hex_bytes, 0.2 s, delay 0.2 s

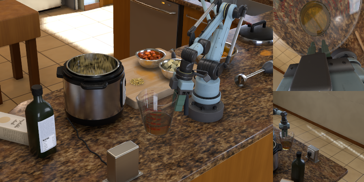R 169 882 1506, -16 99 -4, -27 0 96, 23. Camera 1017, 1 48 88, 100 -2 0

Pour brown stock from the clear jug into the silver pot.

7E180D888800800800FFF
